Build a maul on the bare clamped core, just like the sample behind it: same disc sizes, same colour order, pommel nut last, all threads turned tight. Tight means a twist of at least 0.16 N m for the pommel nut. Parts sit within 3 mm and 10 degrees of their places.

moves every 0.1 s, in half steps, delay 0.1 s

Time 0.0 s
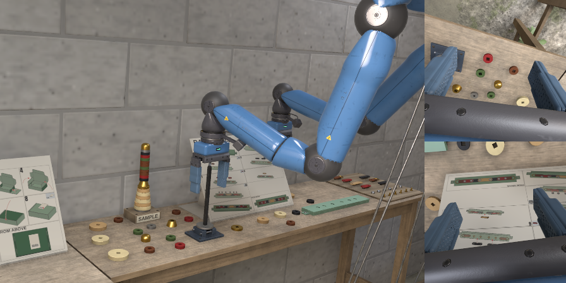C511 R568602706500600500430500429094e629555656 L506602590500600500430500429094e574569556

hold
R511494507503500503500 L493500502503504503500
R526486519510500509500 L483498508507510506500
R547478533516500517500 L472496511512518509500
R565470542521500522500 L462496517517524515500
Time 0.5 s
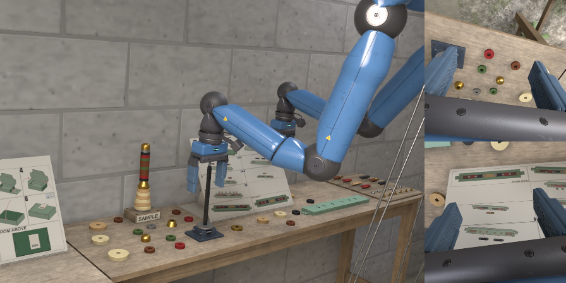C511 R571600709495600505430500429094e632557655 L504602592497600504426500433094e574569556

R578466543523500523500 L462494519519526515500
R583464539525500523500 L465494516519528513500
R586466535525500523500 L466494512521528514500
R586466535525500523500 L467496508522528512500
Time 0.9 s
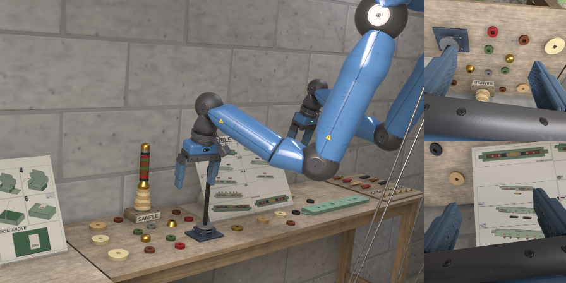C511 R588593718477595522430500429094e647565649 L495601595489598519414500449094e572569555

R586466535525500523500 L469496506522528510500
R586466533523500523500 L469496508522526510500
R581470532521500522500 L469496508523526508500
R569474527520500520500 L469496506525528507500
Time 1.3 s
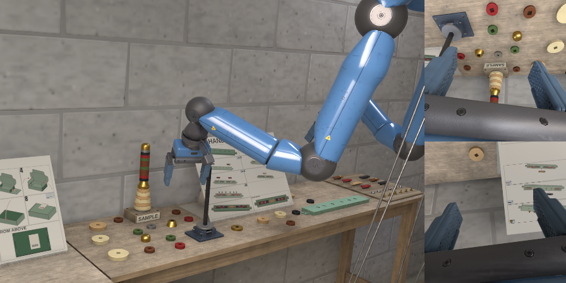C511 R607585726461584538430500428094e661570640 L488601597487592538405500468094e570568553

R555480521517502515500 L467496506525528507500
R539484517512502509500 L467496506524526504500
R522490510507500506500 L468496504524526502500
L468496504524528502500
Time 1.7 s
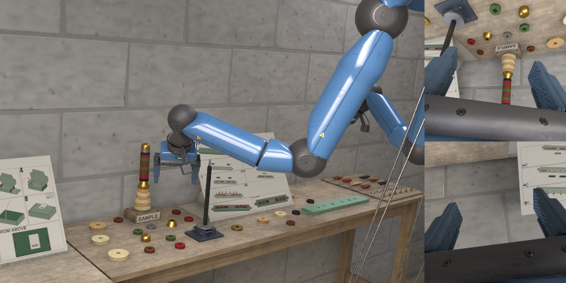C511 R618581730453575547430500429094e666571634 L481600598494582556401500489094e563566551

L470496504522526502500
R500500500 L474496505518522501500
L481496503515516500500
L487498501511512499500
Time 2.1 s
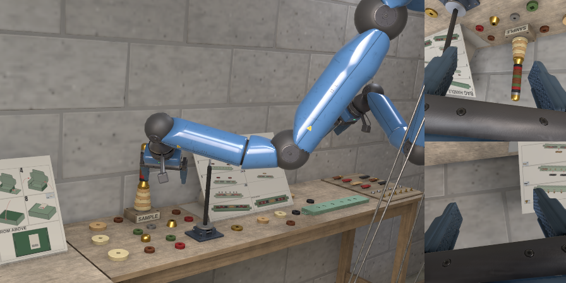C511 R618581731452574547430500429094e667571634 L475599599506571570400500509094e551561550

L494498500506508500500
hold
L500500500
L500500500
hold
B501505500
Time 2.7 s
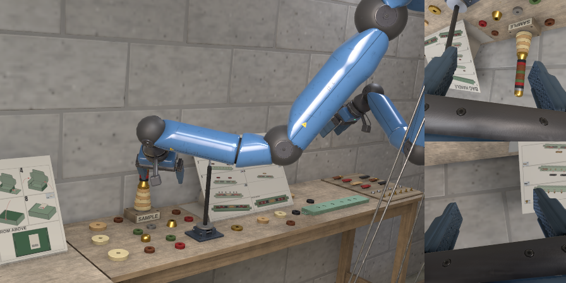C511 R619581731452574547430500429094e667571634 L474599599509569571401500512094e548559550

B505517500
B509532500
L491506496501500498500 B513544500
B514550500
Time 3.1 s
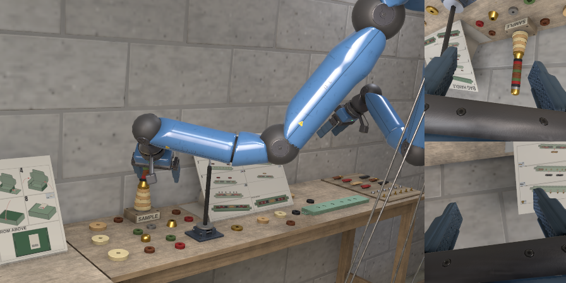C511 R614581728452574547430499429094e661571630 L469598597508570571401499512094e542559546

B514548500
B511539500
B507525500
hold
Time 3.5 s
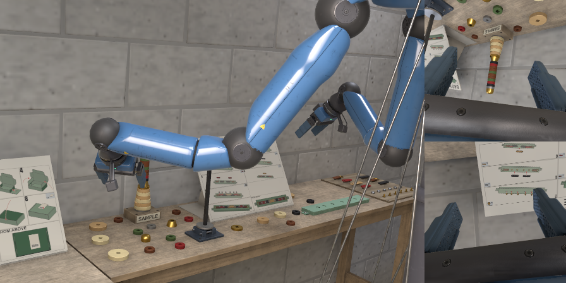C511 R592581715453574547430501429094e642571620 L447600584509569572401501512094e523559536

hold
hold
hold
hold
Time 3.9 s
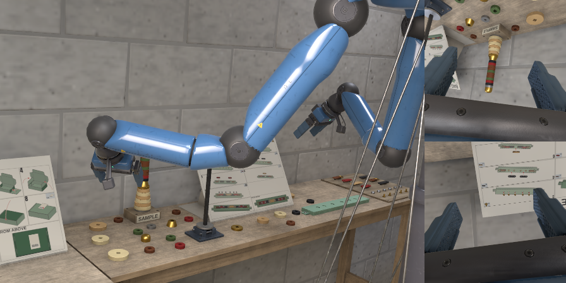C511 R593581716452574547430500429094e640571618 L448598585509570571401500512094e522559535

L489506493
hold
hold
hold
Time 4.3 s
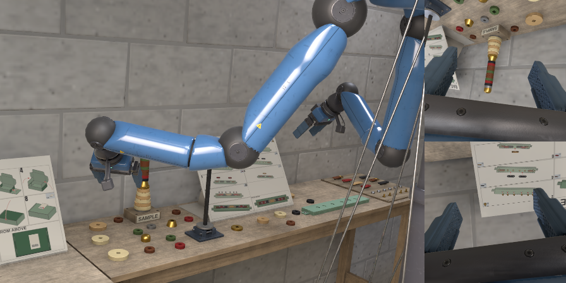C511 R591581715452574547430500429094e640571618 L446599584509569571401500512094e522559535

hold
L503498503500500500478
hold
L500500500
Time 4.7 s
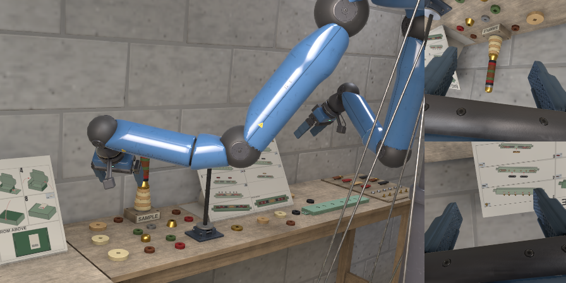C511 R592581716452574547430500429094e640571618 L448599585509570571401500512094e522559535

L502498501
hold
hold
hold
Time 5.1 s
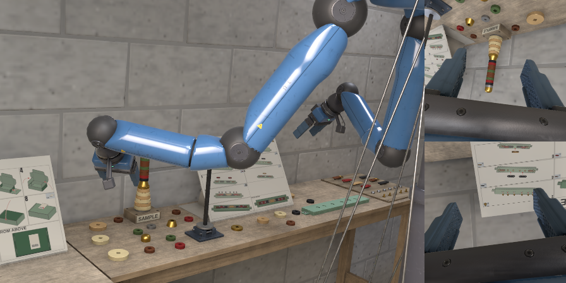C511 R592581715452574547430500429094e640571618 L447599585509569571401500512072e522559535

hold
hold
L500500500
L500500500
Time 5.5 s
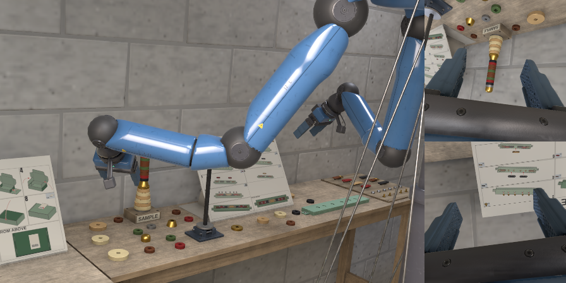C511 R592581716452574547430500429094e640571618 L448599585509569571401500512072e522559535

hold
hold
hold
hold
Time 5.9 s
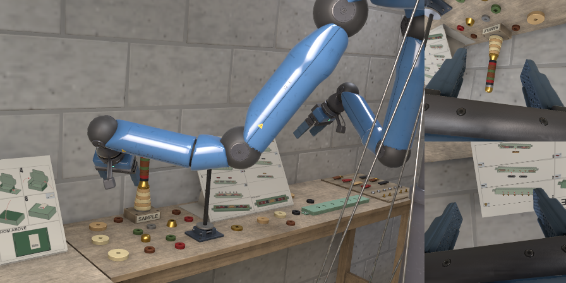C511 R592581715452574547430500429094e640571618 L448599585509569571401500512072e522559535

hold
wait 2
R500502500 L501502498
R500510500e500512500 L501510498e500512500
R500522500e500524500 L500522500e500524500
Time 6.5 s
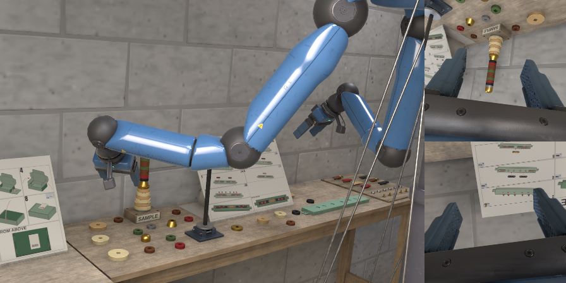C511 R592581716452574547430500429094e640571618 L448599585509569571401500512072e522559535

R500534500e500536500 L500532500e500536500
R500542500e501540498 L500542500e500540500
R500552500e502542494 L500552500e500542500
R500546500e501540496 L500548500e500540500
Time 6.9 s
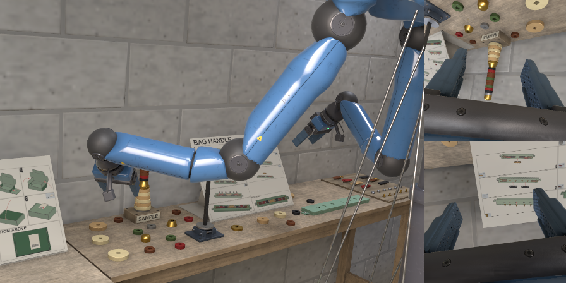C511 R592590715452574547430500429094e640578618 L448608585509569571401500512072e522566535

R500540500e500540500 L500538500e500540500
R500536500e500540500 L500536500e500540500
R500540500e500540500 L500540500e500540500
R500540500e500540500 L500542500e500540500
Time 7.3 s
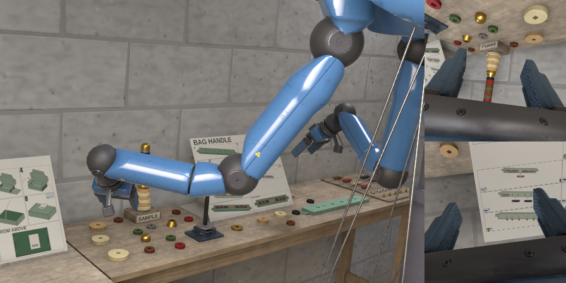C511 R592600715452574547430500429094e640587618 L448617585509569571401500512072e522575535

R500538500e500540500 L500538500e500540500
R502538501e500540500 L500536500e500540500
R502538501e500540500 L500538500e500540500
R501538498e500540500 L500540500e500540500
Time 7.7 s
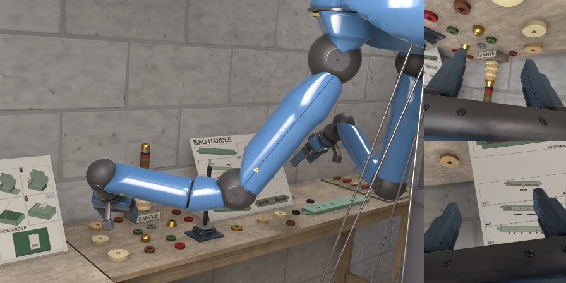C511 R592609716452574547430500429094e640596618 L448626585509569571401500512072e522584535

R500538500e500540500 L500540500e500540500
R500540500e500540500 L500540500e500540500
R500540500e500540500 L501540498e500540500
R500538500e500540500 L501538498e500540500
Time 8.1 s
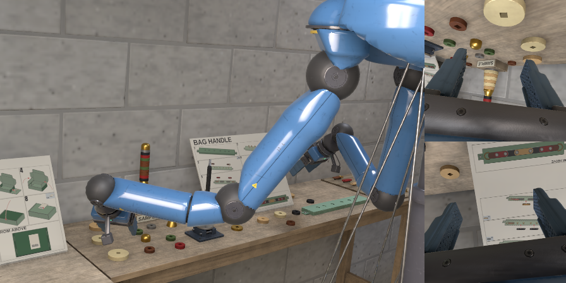C511 R592617715452574547430500429094e640605618 L448635585509569571401500512072e522593535

R500536500e499540502 L500534500e500540500
R500528500e498540506 L500526500e500542500
R500516500e499528504 L500516500e500528500
hold
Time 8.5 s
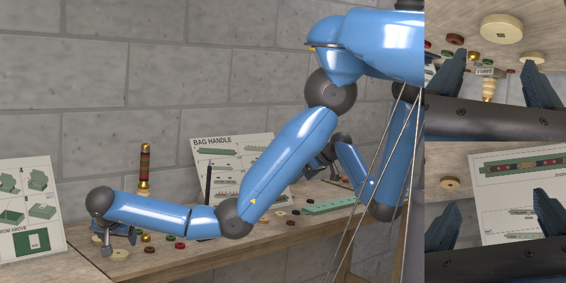C511 R592625716452574547430500429094e640614618 L448642585509569571401500512072e522602535

hold
L501518504
L501538511
L499540512
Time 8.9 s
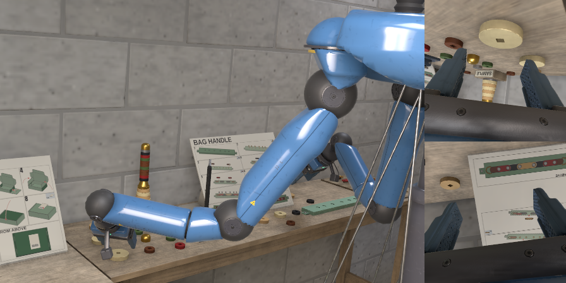C511 R592625716452574547430500429094e640615619 L448645585509569571401500512072e522603535

L499532510
L500522508
L501514504
hold
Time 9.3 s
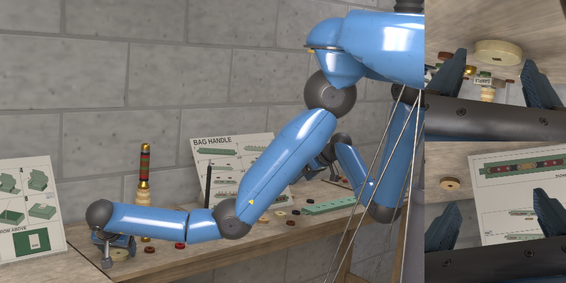C511 R592625716452574547430500429094e640615619 L447651588509569571401500512072e521603536

hold
L500500500500500500480
hold
hold
hold
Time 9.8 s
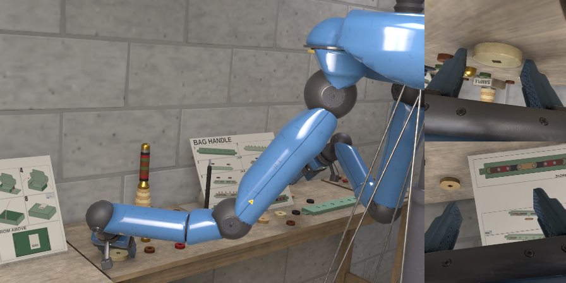C511 R592625716452574547430500429094e640615618 L447652588509569571401500512064e521602536

hold
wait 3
L505476503500498500500
L513452512
L529434524500494500500
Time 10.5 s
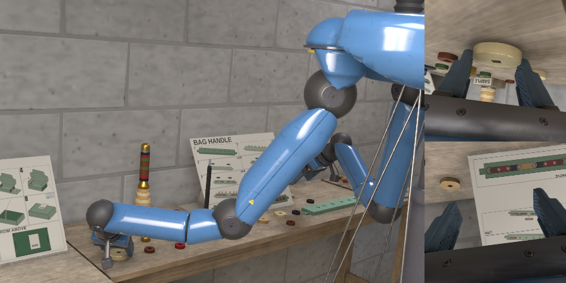C511 R592625716452574547430500429094e640615618 L448650588508569572401500512056e522603536

L542424536500490500500
L550422544500490500500
L554424547502490501500
L554428547502488499500
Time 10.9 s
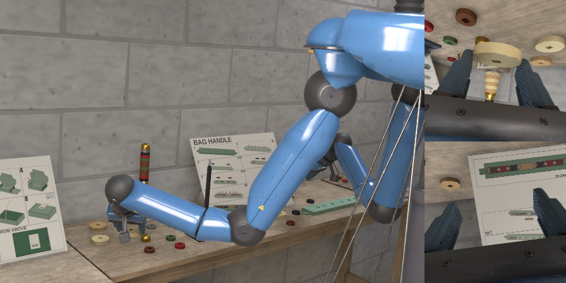C511 R592625716452574547430500429094e640615618 L457632596503570571400499504056e533608538

L556430548501488498500
L556430548500488500500
L556428548502488501500
L556430548502488499500
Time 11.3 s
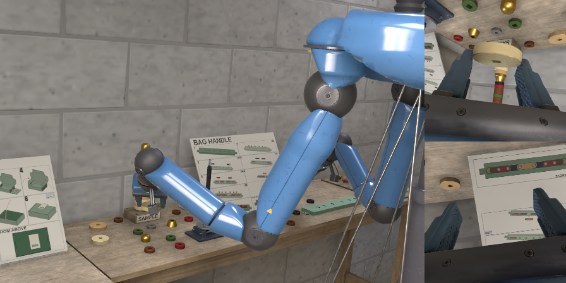C511 R592625716452574547430500429094e640615618 L468618606496570571400499496056e539610540

L556430548500490500500
L556430548500490500500
L556430548500488500500
L559434551501486498500
